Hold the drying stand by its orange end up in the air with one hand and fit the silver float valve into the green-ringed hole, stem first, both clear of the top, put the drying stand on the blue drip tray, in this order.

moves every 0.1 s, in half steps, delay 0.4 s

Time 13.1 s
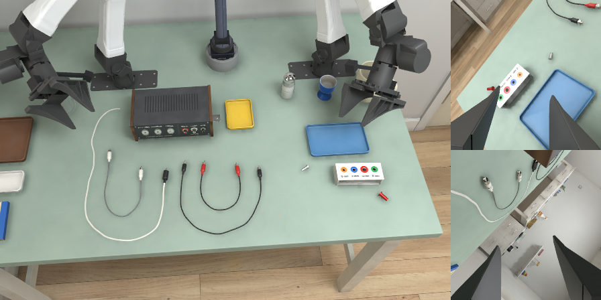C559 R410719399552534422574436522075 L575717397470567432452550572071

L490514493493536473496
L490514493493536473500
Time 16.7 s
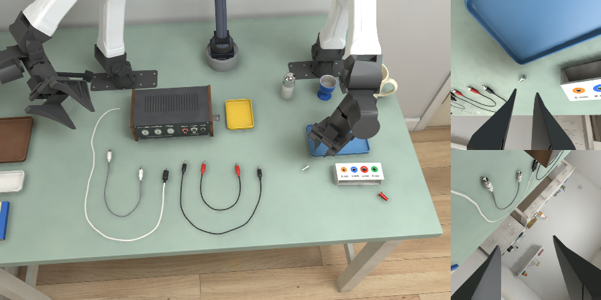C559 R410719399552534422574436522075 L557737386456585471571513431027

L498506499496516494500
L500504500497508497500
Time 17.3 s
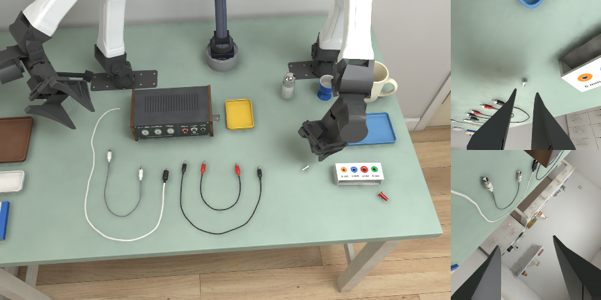C559 R410719399552534422574436522075 L555739385456586475550500413027

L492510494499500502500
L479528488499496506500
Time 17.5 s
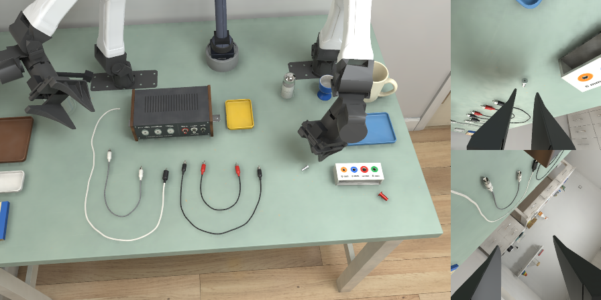C559 R410719399552534422574436522075 L555740385456586475549500413027

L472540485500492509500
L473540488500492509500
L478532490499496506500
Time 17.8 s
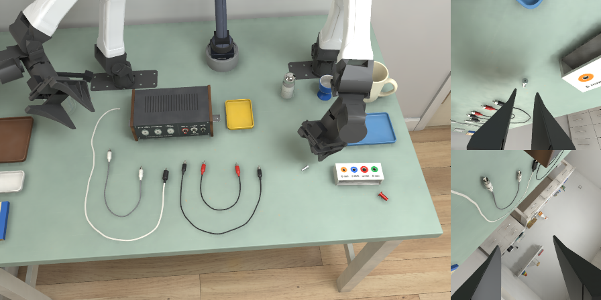C559 R410719399552534422574436522075 L555740385456586475549500413027

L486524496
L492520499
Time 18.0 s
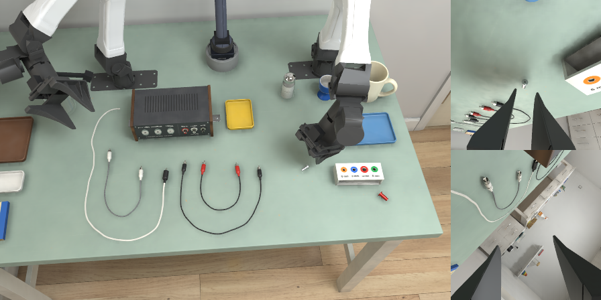C559 R410719399552534422574436522075 L553743384455585474550501413027

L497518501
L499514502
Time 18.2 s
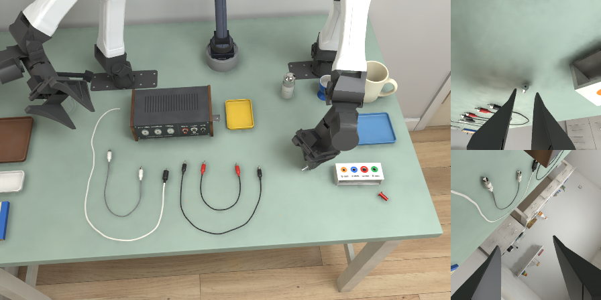C559 R410719399552534422574436522075 L551745383454584473552502415027

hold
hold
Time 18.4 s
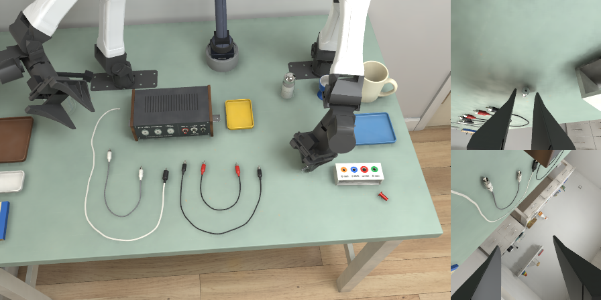C559 R410719399552534422574436522075 L549748382453584473552502415027

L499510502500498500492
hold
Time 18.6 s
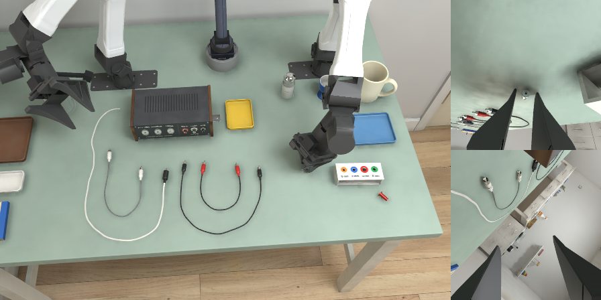C559 R410719399552534422574436522075 L549749382452584473552502415027

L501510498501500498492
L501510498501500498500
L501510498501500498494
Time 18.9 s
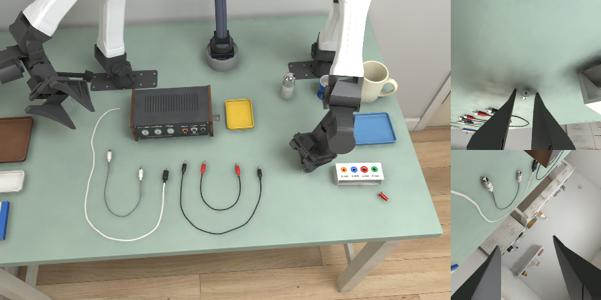C559 R410719399552534422574436522075 L549749382452584473552502415027

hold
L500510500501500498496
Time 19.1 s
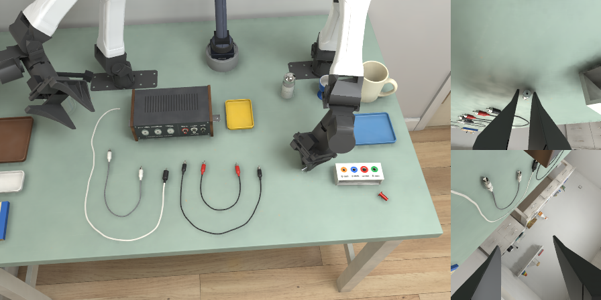C559 R410719399552534422574436522075 L549749382452583472553502415020

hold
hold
